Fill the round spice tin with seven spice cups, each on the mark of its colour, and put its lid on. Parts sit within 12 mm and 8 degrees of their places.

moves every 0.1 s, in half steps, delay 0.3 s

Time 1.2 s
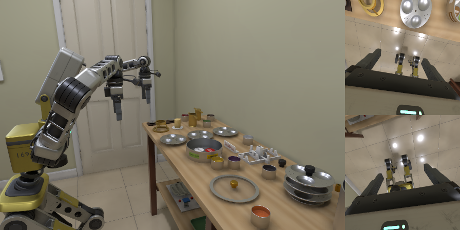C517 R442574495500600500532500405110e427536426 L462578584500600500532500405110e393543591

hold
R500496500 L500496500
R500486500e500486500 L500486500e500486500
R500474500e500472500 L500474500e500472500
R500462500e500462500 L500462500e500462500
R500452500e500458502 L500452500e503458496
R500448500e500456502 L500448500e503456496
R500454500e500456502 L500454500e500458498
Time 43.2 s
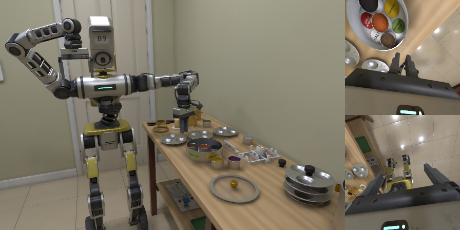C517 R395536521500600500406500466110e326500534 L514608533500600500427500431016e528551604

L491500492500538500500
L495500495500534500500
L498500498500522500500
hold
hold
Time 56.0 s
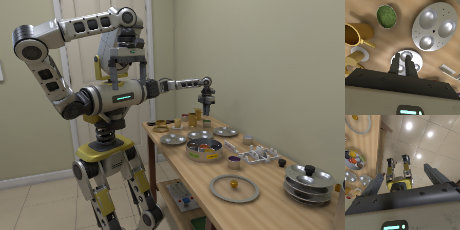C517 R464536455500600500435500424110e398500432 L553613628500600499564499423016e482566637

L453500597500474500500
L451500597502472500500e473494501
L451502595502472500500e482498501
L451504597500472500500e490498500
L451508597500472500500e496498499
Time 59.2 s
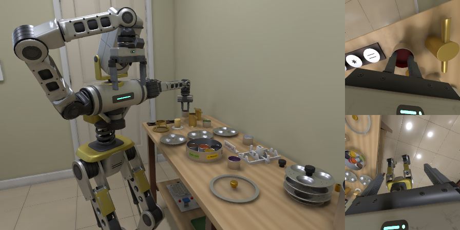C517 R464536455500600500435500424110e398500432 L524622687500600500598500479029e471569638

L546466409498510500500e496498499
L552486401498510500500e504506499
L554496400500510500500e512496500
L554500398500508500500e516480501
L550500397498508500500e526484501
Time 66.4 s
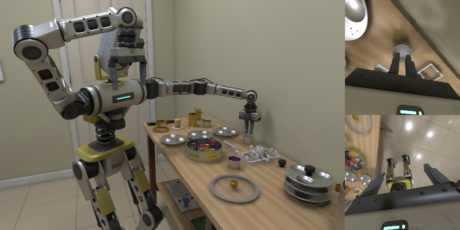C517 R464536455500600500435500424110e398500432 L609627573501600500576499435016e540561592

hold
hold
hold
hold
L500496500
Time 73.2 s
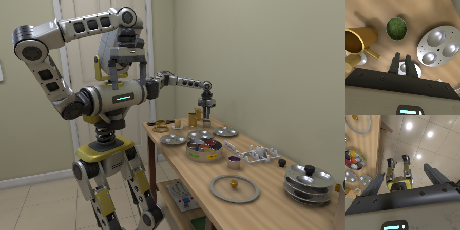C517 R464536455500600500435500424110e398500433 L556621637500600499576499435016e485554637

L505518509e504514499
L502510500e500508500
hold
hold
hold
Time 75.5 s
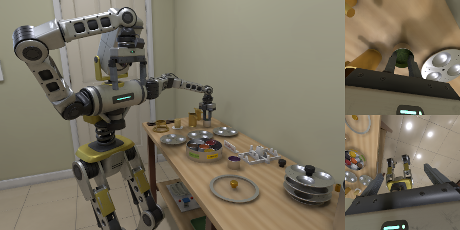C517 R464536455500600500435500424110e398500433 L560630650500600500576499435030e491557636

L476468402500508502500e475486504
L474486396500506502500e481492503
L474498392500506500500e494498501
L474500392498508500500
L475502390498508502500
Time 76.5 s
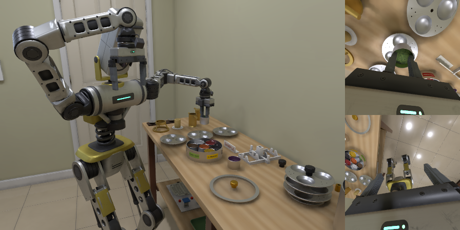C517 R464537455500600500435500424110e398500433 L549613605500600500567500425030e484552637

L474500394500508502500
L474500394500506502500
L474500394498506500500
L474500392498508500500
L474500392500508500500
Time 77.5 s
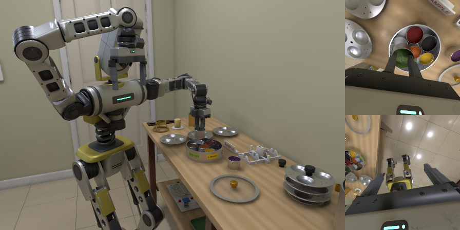C517 R464536455500600500435500424110e398500433 L535613547500600501556500417030e522558618

L494514466498506500500
L496516489498506502500
L500514500
L502510502500502500500
hold
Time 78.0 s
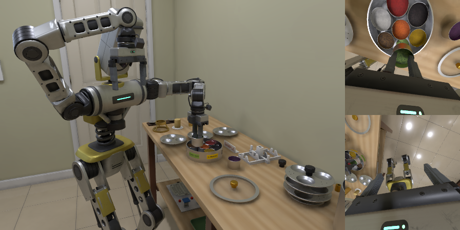C517 R464536455500600500435500424110e398500433 L530615528501600500550500414030e536561600

L500500500
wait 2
L502508500
L502516500
L500526500
L498534500
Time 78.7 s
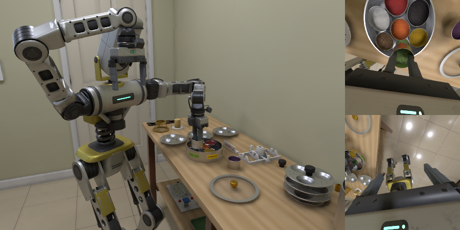C517 R464536455500600500435500424110e398500433 L530617528500600500549500413030e536562600

L498546500
L500552500
L500544500
L500530500
L500518500
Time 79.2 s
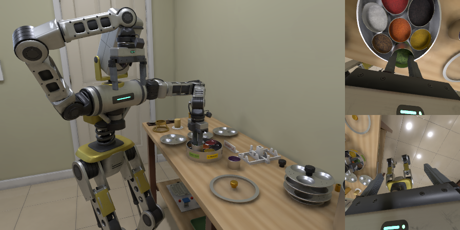C517 R464536455500600500435500424110e398500433 L530625528500600500549500413030e536564599

L500510500
L500504498
hold
hold
L500502500500500500490
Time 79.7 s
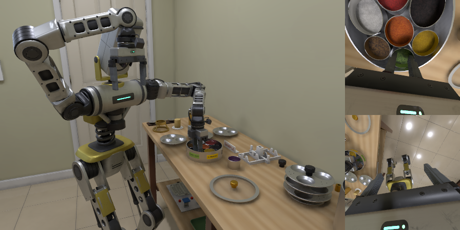C517 R464536455500600500435500424110e398500433 L531632528500600500549500413030e536567599

L500500500500500500490
L500492500500500500496
L500478498
L504460490500506500500
L510446479500510500500
L523452451500512500500
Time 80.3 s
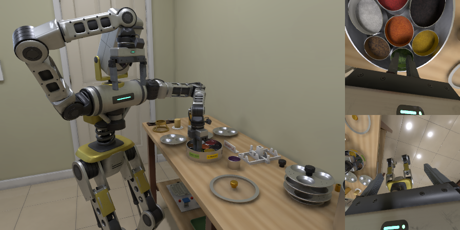C517 R464537455500600500435500424110e398500433 L530632528500600500549500413020e536567599

L534468423500512500500
L540484408500512500500e532498410
L541492404500512500540
L543498404500512500500
L541500406500512500500
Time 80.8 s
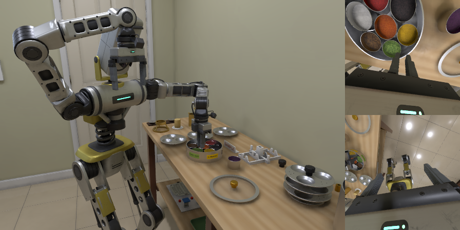C517 R464536455500600500435500424110e398500433 L535621518500600500541500409016e540565590

L541500406500510500500
L541500404498512500500
L543500404498512498500
L543502404498512498500
L541506406498512500500
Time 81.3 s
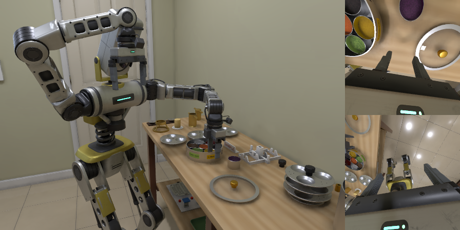C517 R464536455500600500435500424110e398501433 L546620492500600501531501405056e545566564

L540512412498512500500
L533520429498512498500
L523528451500510498500
L512528476500506498500
L505522493
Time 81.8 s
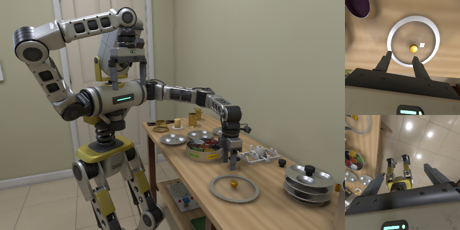C517 R464536455500600500435500424110e398501433 L557621467499600500521500402056e540566537

L502512500
hold
hold
Re499488496 L502512500e498498502
L504526503
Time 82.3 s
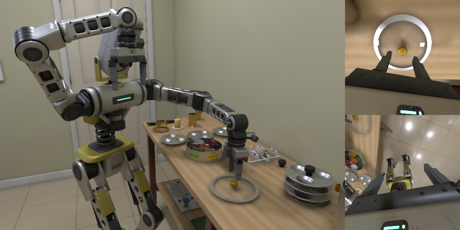C517 R464536455500600500435500424110e398501433 L560627461500600500516500401056e535567528

L504536503
L502542500
L500534498
L498528500
L500520500
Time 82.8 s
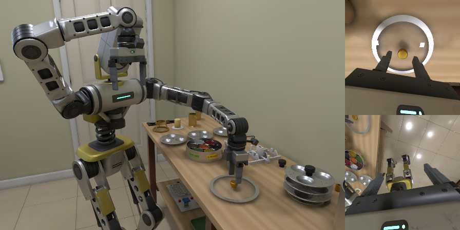C517 R464537455500600500435500424110e398499432 L561631461500600500516500401056e535569528

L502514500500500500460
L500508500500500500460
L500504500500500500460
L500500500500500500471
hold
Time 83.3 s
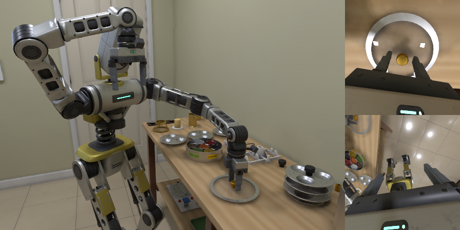C517 R464536455500600500435500424110e398499432 L561638461500600500516500401055e533572527

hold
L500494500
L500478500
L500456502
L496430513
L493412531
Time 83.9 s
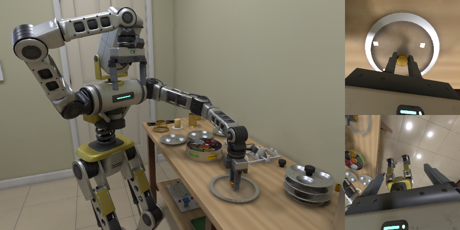C517 R464537455500600500435500424110e398499432 L561638461500600500516500401029e533572527

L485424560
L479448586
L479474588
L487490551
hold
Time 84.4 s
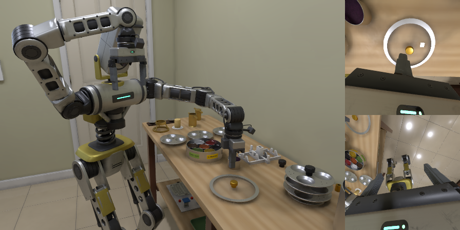C517 R464537455500600500435500424110e398499432 L558620470501600500516500401000e540564537

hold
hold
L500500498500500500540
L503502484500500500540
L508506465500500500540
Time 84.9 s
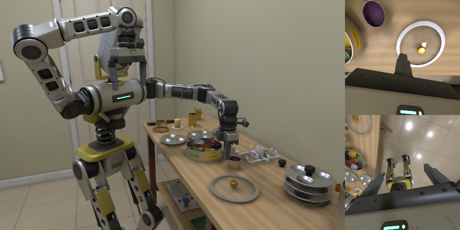C517 R464537455500600500435500424110e398499432 L556617479500600500516500401000e544563550

L513512439500500500526
L517518424
L514534431
L510550453
L506560477
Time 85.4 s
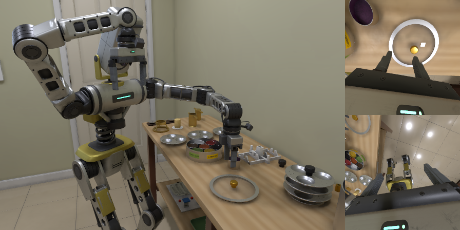C517 R464536455500600500435500424110e398499432 L558619470500600500516500401056e541563542

L502560490
L500550498
L502540500
L500528500
L500518500500500500460
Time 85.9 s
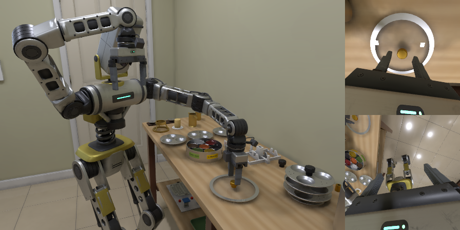C517 R464536455500600500435500424110e398499432 L560633461500600500516500401056e535569528

L500510500500500500460
L500506500500500500460
L500502500500500500471
hold
L500500500
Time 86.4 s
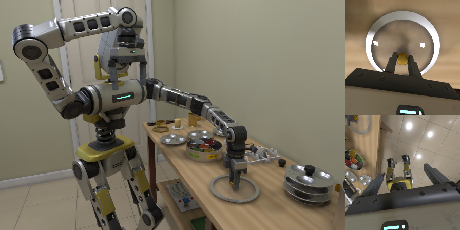C517 R464536455500600500435500424110e398499432 L560638461500600500516500401029e533572527

L500496500
L500480500
L500458502
L496428513
L493410531
L485420560
L479444586
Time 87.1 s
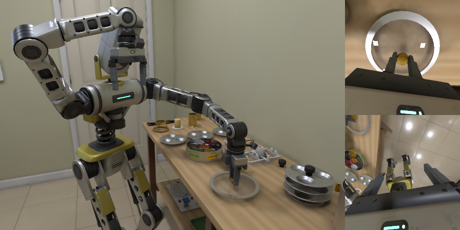C517 R464536455500600500435500424110e398499432 L560632461500600500516500401029e534570528

L476470603
L475488609
L473498611
L473500611
L473500611
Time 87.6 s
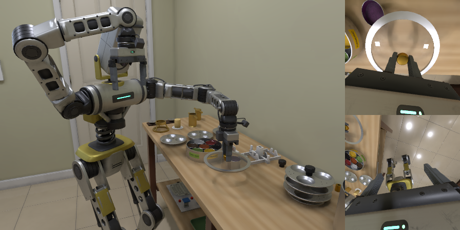C517 R464536455500600500435500424110e398499432 L555617481501600500516500401029e543563550

L473500611
L473500611
L473502611
L473504609
L474504605
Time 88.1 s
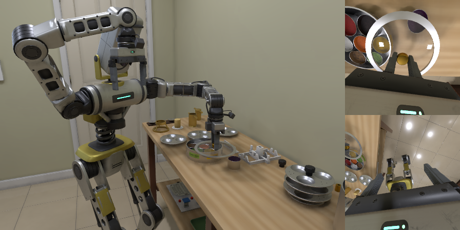C517 R464536455500600500435500424110e398499432 L548617510501600500516500401029e543563580

L479508588
L485510564
L492514535
L498516512500500500500
L500512500
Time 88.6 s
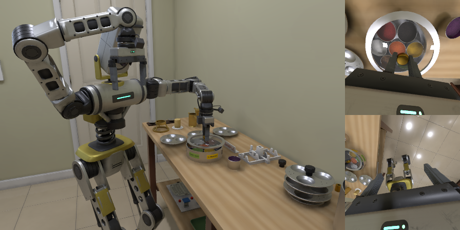C517 R464536455500600500435500424110e398499432 L541618536500600500516500401029e532560606

L500508500
L500504500
L500502500
hold
hold
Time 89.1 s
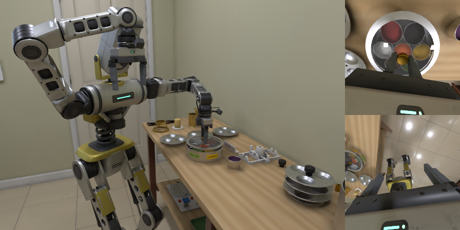C517 R464536455500600500435500424110e398499432 L541622539500600500516500401029e529560610

L498502500
L498506500
L498510500
L498512500
L500512500
L500512500
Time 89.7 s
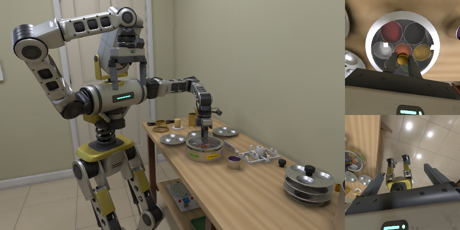C517 R464536455500600500435500424110e398499432 L540623539500600500516500401029e529560610

hold
hold
L500500500500500500540
L500500500500500500540
L500498500500500500534
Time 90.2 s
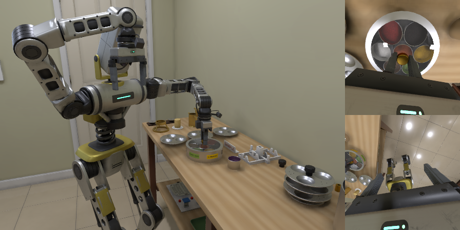C517 R464536455500600500435500424110e398499432 L540625539500600500516500401029e529561610

hold
L500492500
L500480500
L500460500
L497440495
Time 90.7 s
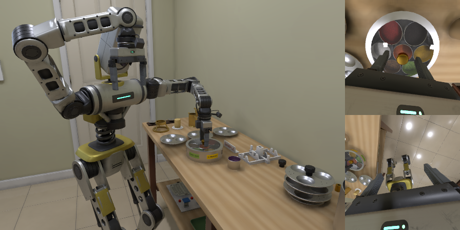C517 R464536455500600500435500424110e398499432 L540625539500600500516500401070e529561610

L487426483
L473422469
L464434459
Re500500500 L461450457e531488453
L468468464
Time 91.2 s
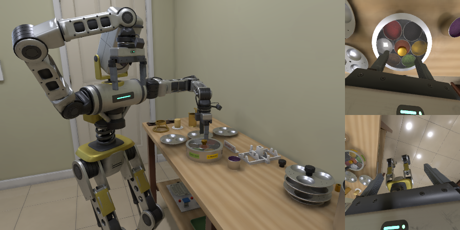C517 R464536455500600500435500424110e398499432 L539613538501600500516499401070e530559609

L478482476
L490494488
hold
hold
L500500500
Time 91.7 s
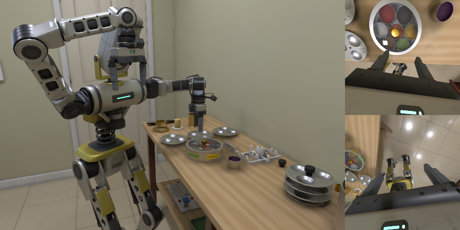C517 R464536455500600500435500424110e398499432 L531601528501600500516500401070e536557599

hold
hold
hold
hold
hold
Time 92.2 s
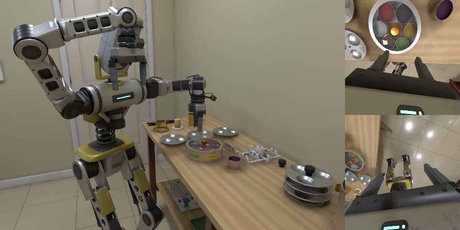C517 R464536455500600500435500424110e398499432 L530601528500600500516500401070e537557599

hold
hold
hold
hold
hold
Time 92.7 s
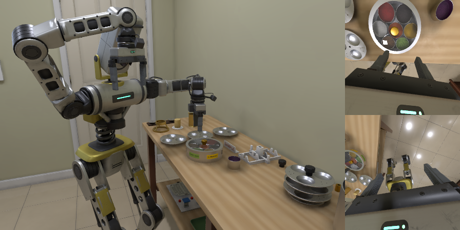C517 R464536455500600500435500424110e398499432 L530601528500600500516500401070e537557599

done
